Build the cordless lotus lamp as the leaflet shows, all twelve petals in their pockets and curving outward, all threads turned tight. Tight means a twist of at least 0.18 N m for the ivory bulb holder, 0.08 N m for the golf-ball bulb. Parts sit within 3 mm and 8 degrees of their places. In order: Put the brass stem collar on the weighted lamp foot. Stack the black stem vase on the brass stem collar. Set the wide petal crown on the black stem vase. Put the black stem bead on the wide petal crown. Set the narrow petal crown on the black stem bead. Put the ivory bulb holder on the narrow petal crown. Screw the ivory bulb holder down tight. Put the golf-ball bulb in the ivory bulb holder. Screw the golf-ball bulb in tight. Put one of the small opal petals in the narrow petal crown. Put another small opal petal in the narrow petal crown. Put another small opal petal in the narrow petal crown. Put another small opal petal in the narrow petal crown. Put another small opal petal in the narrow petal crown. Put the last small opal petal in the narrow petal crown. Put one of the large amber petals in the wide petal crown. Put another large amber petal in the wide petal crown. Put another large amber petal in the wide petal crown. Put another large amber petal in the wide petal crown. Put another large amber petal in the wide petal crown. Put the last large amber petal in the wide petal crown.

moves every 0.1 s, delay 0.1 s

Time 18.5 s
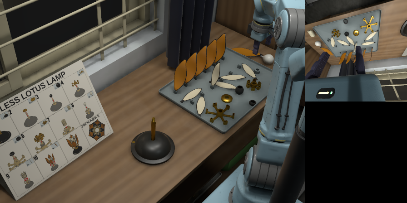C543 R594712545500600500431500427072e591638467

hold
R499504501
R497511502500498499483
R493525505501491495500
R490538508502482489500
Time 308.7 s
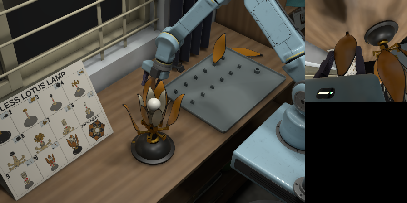C543 R505754538477594474572499431053e573647547

B500511500
hold
hold
hold
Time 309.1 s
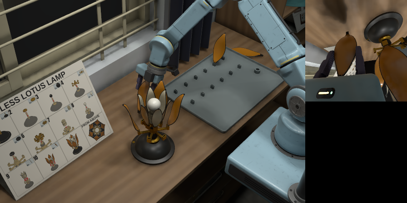C543 R501754533477594474572499431053e569647543

hold
hold
R498495497501496500500
R496490494502491500500
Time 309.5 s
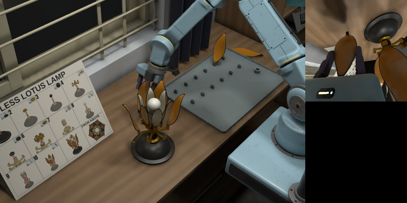C543 R501754534477594474573499431053e569647543

R495486491505481499500
R494484490507470498500
R492481490506463497500
R491479491505460497500
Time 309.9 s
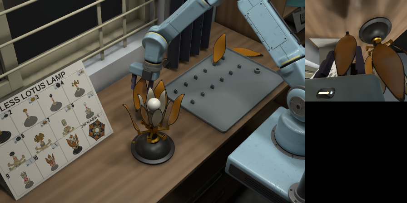C543 R499747529488596475592501461053e567645540

R491479491504460497500
R492479490502459497500
R492479490499459496500
R492480490498460496500
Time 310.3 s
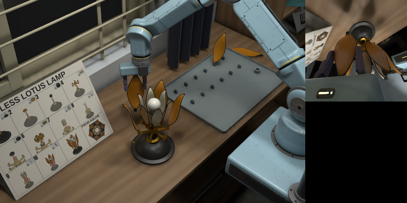C543 R495738525508597478597498522053e562645536

R494483489497465497500
R498487488496472497500
R503495487497482497500
R507503486498490498500
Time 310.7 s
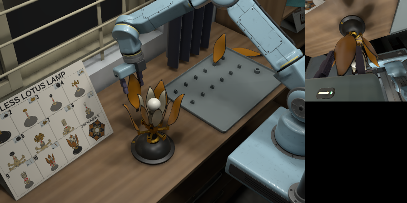C543 R493731520522596481575496565053e556647532

R508506489499495500500
R506505492
R504502496
R501501499
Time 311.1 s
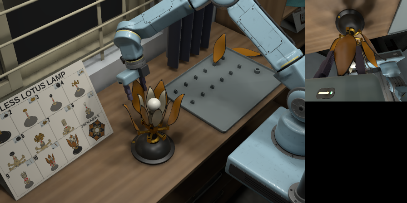C543 R496733516524595481571496571053e556647531

hold
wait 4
R501500501
hold
hold
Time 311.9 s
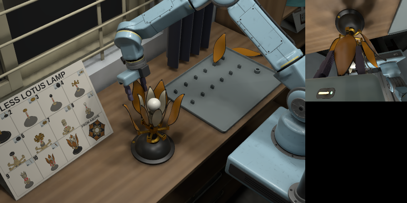C543 R497733516524595481571496570053e556647531

hold
R500501500
R501502499501501500500
R502503498
R501503498501501499500
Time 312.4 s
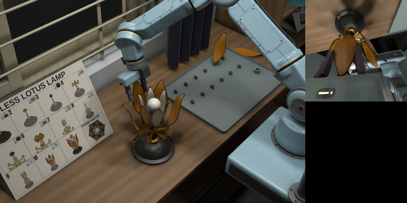C543 R497734516524595482571495570053e556646531

R501504500
R500504500
R500504500
R500505500
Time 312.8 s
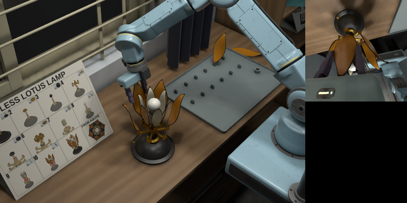C543 R497735515525595482572494569053e555647531

R501506500
R501506501501500500500
R500505500
R500505500
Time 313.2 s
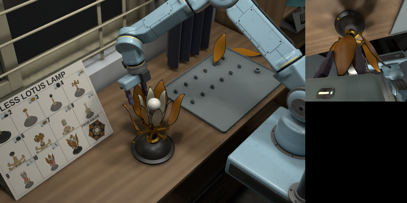C543 R497738515524595482572495569053e555648532

R500504501
hold
hold
R501500501501500500510
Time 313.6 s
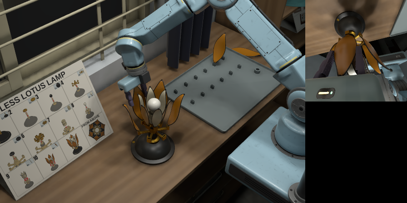C543 R497739515524595482572495569053e554649532

R502500501501500500505
hold
hold
hold
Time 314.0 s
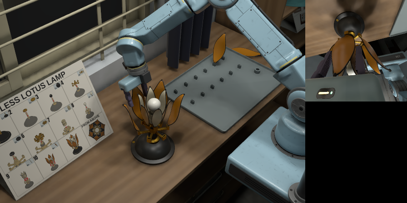C543 R498739516524595483572494569059e555649532

hold
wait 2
R498493502
R496484503
R493474504
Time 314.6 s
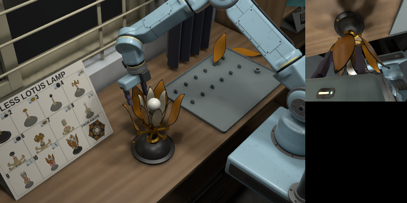C543 R497737516524596483572494569059e555648532

R493467507
R500469514500501500500
R510475522500503500509
R523483533501508500500
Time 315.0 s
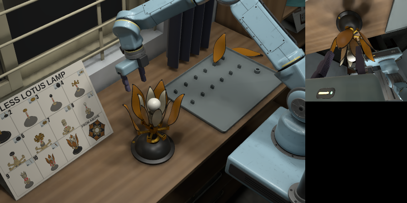C543 R496724521524596482573495568059e557643530

R533489541502513501500
R539494545502517502500
R540497546502519503500
R541499546502520503500e542489516
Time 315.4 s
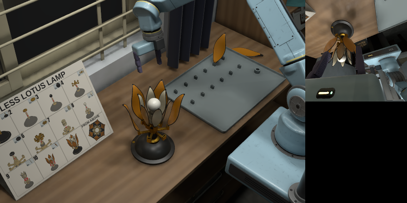C543 R511719539517597481586495551068e572636535

R542501546502521502500
R540503544501521502500
R540505544500520502500
R541506545500520502500
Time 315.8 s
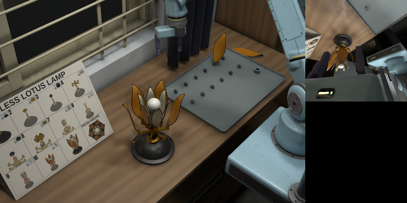C543 R529720559507597479598498521068e589632542

R541507545500520502500
R541509545499521502500
R541510544498521502500
R540511544498520502500
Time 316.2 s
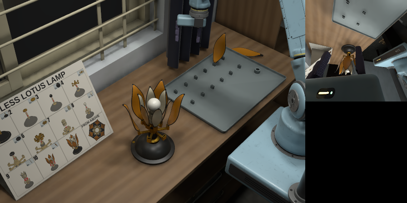C543 R547724579497597477599501489068e603633547

R541513544498520502500
R541515544497521501500
R540516544497520501500
R540518544496520502500
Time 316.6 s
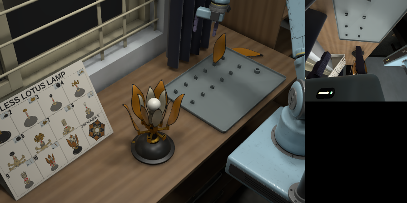C543 R565729599487596475591502459068e614640554

R538520542496520502500
R536522539496517501500
R533524536497513501500
R524523526498508501500
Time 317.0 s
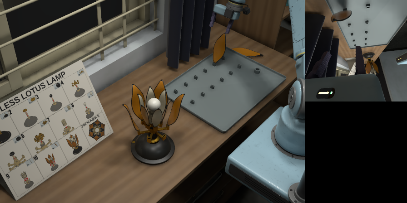C543 R582739617477594474576500435068e623653563

R516522517
R507519509
R501513503
R500507500
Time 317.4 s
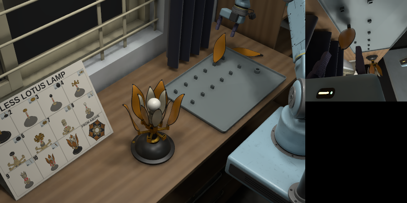C543 R587747624476593474573500431068e625664568

hold
hold
hold
hold
R498506498
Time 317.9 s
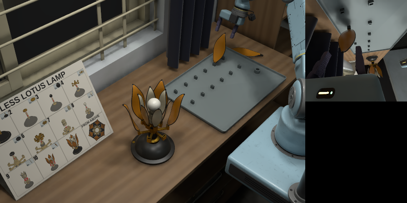C543 R587749624476594474573500432068e625665568

R497512496500501499500
R495518494
R494522493
R495521494499500500500
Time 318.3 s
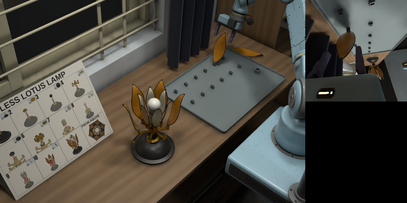C543 R586754622476594474572499431068e625667569

R496515496
R497510497
R498507498500500500493
hold
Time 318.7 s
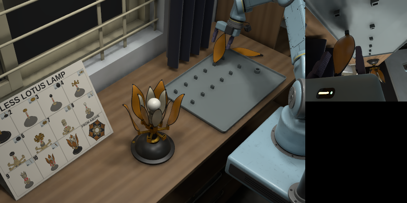C543 R584761620476594474572499431068e624670570

R499501501500500500460
R499500501500500500460
R499500501500500500460
R499500501500500500490
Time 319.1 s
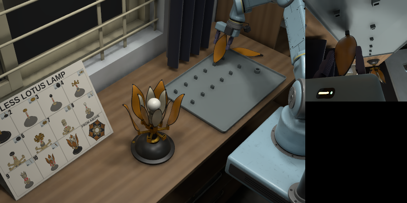C543 R584761620476593474572499431054e624671570

R499500500501500500490
R499500500501500500490
hold
hold
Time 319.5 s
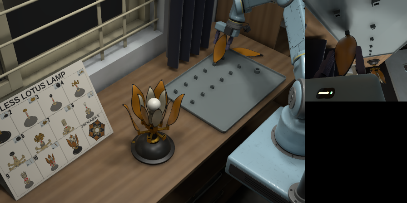C543 R584761620477594474572499431053e623671570

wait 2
R500497500
R500492500500500500500
R500484500
R499477498
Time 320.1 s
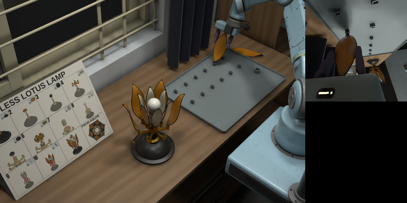C543 R584759621477594474573499431053e623670570

R494469487500502500500
R489464474500504499500
R485463462500508498500
R482466455500512497500
